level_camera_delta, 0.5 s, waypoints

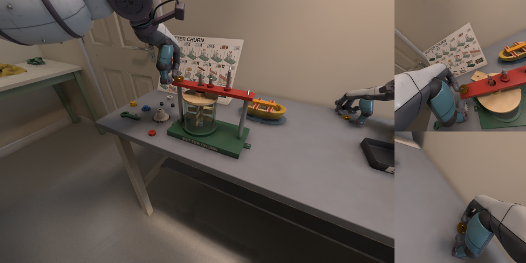R 641 372 578, 0 100 0, -6 0 100, 23, tips 24 27 133, 25 88 135, 9 54 93. L -85 184 513, 0 100 1, -20 1 -98, 15, tips 25 -33 134, 26 -83 135, 9 -54 92. Base. Camera 372, 0 61 79, 100 0 0

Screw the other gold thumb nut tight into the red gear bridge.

R500503500499500500501t500500500i500500500m500499500 L515500522500501500499t498500500i500501499m500500499 B500500499
